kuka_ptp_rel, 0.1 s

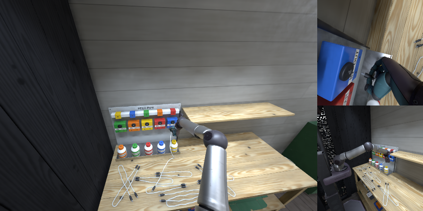R joints 29 69 41 55 -33 43 114, 793 -71 233, 53 65 -54, 0 -64 -77, 1, tips 18 34 106, 19 56 109, 7 45 63, -10 42 56, -22 41 51. Torso joints 835. Base. Camera 34 141 929, 87 -11 -47, -13 -99 0

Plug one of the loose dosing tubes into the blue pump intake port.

PTP_REL {A1 -0.77, A2 1.02, A3 0.35, A4 -2.43, A5 0.25, A6 1.84, A7 -1.06}
GRIP(0.0)
